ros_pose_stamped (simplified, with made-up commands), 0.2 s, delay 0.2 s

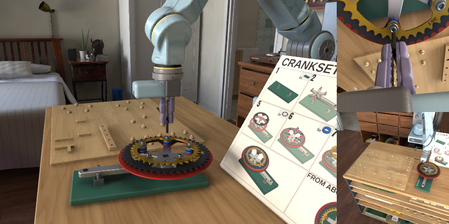R 599 128 954, 1 1 -100, 100 -8 0, 4. Base. Camera 822 714 1156, -34 -89 -29, -93 35 1
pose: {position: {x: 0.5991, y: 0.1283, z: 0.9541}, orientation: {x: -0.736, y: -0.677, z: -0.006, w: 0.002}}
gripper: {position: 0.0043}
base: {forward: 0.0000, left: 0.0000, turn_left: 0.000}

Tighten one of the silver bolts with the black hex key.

pose: {position: {x: 0.6024, y: 0.1281, z: 0.9542}, orientation: {x: -0.431, y: -0.903, z: -0.004, w: 0.004}}
gripper: {position: 0.0000}
base: {forward: 0.0000, left: 0.0001, turn_left: 0.000}
